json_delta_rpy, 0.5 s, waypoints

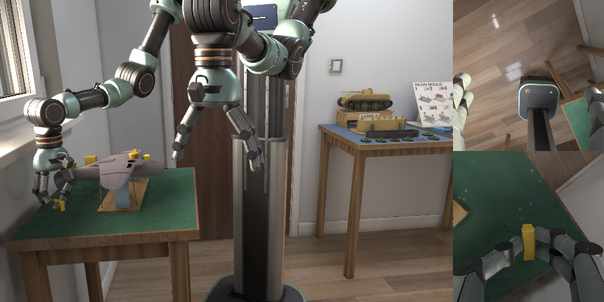R 517 -367 72, 1 -1 -100, 99 -13 1, 9, tips 0 -13 145, 12 13 146, -12 13 146. L 605 131 266, 0 0 -100, 0 -100 0, 126, tips 0 75 145, 12 -74 147, -12 -74 147. Base. Camera 1111 357 428, -89 -36 -26, -38 93 -1

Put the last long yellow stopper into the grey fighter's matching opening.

{"right": {"position": {"x": -105.9, "y": 43.8, "z": 84.9}, "rotation": {"roll": -0.6, "pitch": -1.2, "yaw": -34.0}, "grip": 0.00, "thumb": {"thumb_x": 0.0, "thumb_y": 11.7, "thumb_z": -5.1}, "index": {"index_x": 0.0, "index_y": -9.5, "index_z": -3.6}, "middle": {"middle_x": 0.0, "middle_y": -9.5, "middle_z": -3.6}}, "left": {"position": {"x": -0.1, "y": 0.1, "z": -0.2}, "rotation": {"roll": 0.0, "pitch": -0.1, "yaw": 0.0}}, "base": {"forward": 0.1, "left": -0.2, "turn_left": 0.0}}
